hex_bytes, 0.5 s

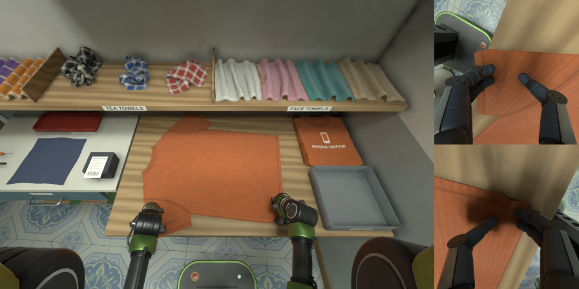R 258 884 258, 0 100 0, 23 0 -97, 34, tips 0 -26 145, 12 25 146, -12 24 147. L -244 883 222, 0 100 0, -39 1 92, 39, tips 0 29 146, 12 -28 147, -12 -28 147. Base. Head 0 54. Camera 901, 0 81 58, 100 0 0

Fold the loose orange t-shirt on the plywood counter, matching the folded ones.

7FD7B58027FE80581BDC18008508008007BD7FD8007AF7FE8068547FF800800800D748007A68008008687FF8008657FF800800800800800
